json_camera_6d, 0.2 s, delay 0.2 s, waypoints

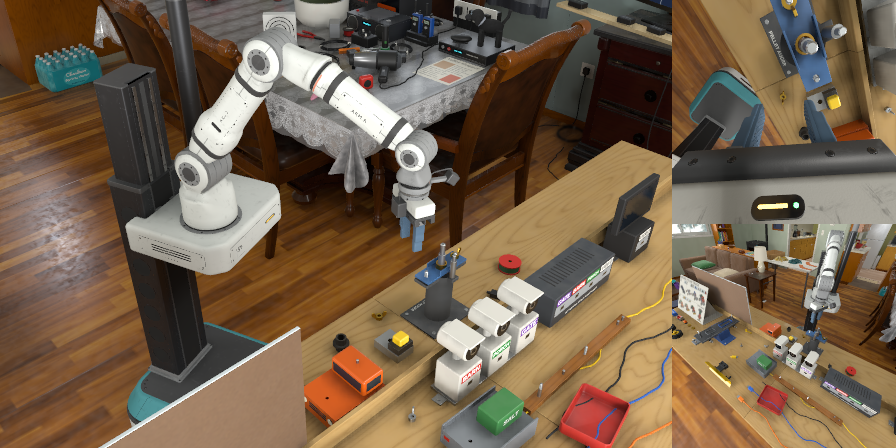R 167 34 1527, 1 82 58, 38 53 -76, 46. Base. Camera 1127, -1 -82 -57
{"arm": {"position": [0.167, 0.034, 1.527], "rotation": [0.924, -0.230, 0.306, 0.383, 0.527, -0.759], "gripper": 0.046}, "base": [0.000, 0.000, 0.000]}

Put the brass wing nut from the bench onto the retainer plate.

{"arm": {"position": [0.107, 0.150, 1.588], "rotation": [0.962, -0.167, 0.215, 0.272, 0.553, -0.788], "gripper": 0.046}, "base": [0.000, 0.000, 0.000]}
